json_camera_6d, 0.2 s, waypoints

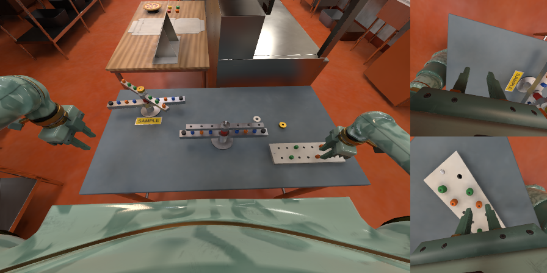R 508 70 607, 1 51 86, -32 82 -48, 30. L -404 15 490, 2 51 86, -4 -86 51, 39. Base. Camera 616, 0 -51 -86
{"right": {"position": [0.508, 0.070, 0.607], "rotation": [0.949, 0.268, -0.169, -0.316, 0.817, -0.482], "gripper": 0.030}, "left": {"position": [-0.404, 0.015, 0.490], "rotation": [-0.999, 0.044, 0.001, -0.038, -0.858, 0.512], "gripper": 0.039}, "base": [0.000, 0.000, 0.000]}

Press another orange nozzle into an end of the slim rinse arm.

{"right": {"position": [0.507, 0.070, 0.609], "rotation": [0.948, 0.268, -0.170, -0.317, 0.818, -0.481], "gripper": 0.030}, "left": {"position": [-0.404, 0.015, 0.490], "rotation": [-0.999, 0.044, 0.001, -0.038, -0.858, 0.512], "gripper": 0.039}, "base": [0.000, 0.000, 0.000]}
